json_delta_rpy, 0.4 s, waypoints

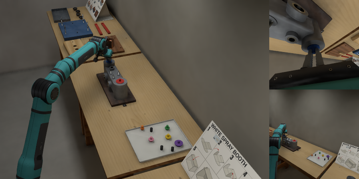R 823 616 986, 44 35 -83, -63 78 0, 11. Camera 108 -1276 2167, 35 73 -58, 90 -44 0

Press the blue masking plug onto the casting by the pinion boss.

{"arm": {"position": {"x": 0.2, "y": -0.9, "z": 1.9}, "rotation": {"roll": -0.1, "pitch": 0.1, "yaw": -0.1}, "grip": 0.28}}
